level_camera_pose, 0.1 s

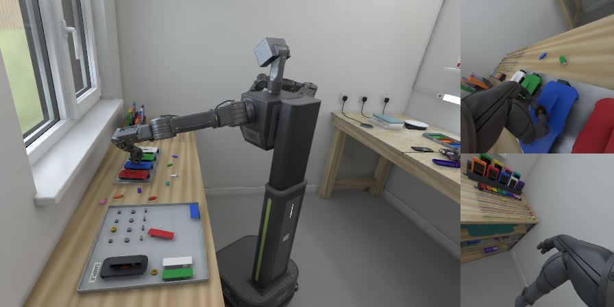R 146 442 1745, 1 100 0, -65 0 76, 81, tips 13 -11 103, 20 90 104, 5 89 105, -8 34 55, -18 33 50. L -440 682 1286, 0 100 0, -31 0 -95, 7, tips 18 -25 91, 15 -52 93, 6 -38 53, -9 -36 47, -18 -35 43. Base. Camera 1525, 3 42 91, 100 -8 0
R536611686501600500435500576081t500500500i500500500m500500500r500500500l500500500 L390670571500600500469500405007t500500500i500500500m500500500r500500500l500500500 B500500500

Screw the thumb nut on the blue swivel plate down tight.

R536610686501600501435500576080r500500499l500500499 L390670571500600500471500404000t499477486i506524480
